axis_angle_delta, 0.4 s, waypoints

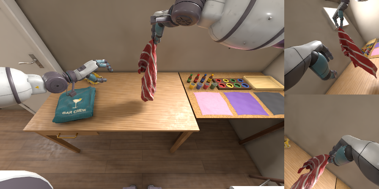R 671 -72 1331, 36 7 -93, 91 21 37, 0, tips 22 53 154, 32 66 156, 6 60 154. L 617 216 1151, 50 -49 -71, -51 50 -70, 50, tips 21 -22 153, 30 -93 155, 6 -93 154. Base. Head 0 49. Camera 107 0 1545, 66 0 -75, 0 -100 0

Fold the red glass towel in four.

right position: 0.0 0.0 0.1; thumb: 0.3 3.2 -1.5; index: -0.4 -2.4 -1.1; middle: 0.1 -0.9 -0.5
left position: 0.0 0.0 0.1; gripper: 5.0; thumb: 0.0 0.0 0.0; index: 0.0 0.0 0.0; middle: 0.0 -0.1 0.0
base: 0.0 0.0 0.0
